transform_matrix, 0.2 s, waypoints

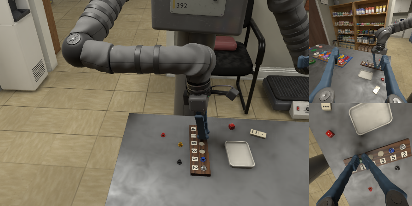R 381 71 25, 0 17 -99, 100 -4 0, 8. L 367 337 273, 52 -85 -7, -84 -50 -20, 124. Camera 1020 59 600, -79 -18 -59, -22 98 -1
right matrix: 0.040 0.999 0.005 0.381 0.985 -0.040 0.169 0.071 0.169 -0.002 -0.986 0.025; gripper: 0.008
left matrix: -0.132 -0.841 0.525 0.367 -0.162 -0.504 -0.848 0.337 0.978 -0.198 -0.070 0.273; gripper: 0.124

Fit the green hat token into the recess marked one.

right matrix: 0.039 0.999 0.005 0.381 0.985 -0.040 0.169 0.071 0.169 -0.002 -0.986 0.025; gripper: 0.015
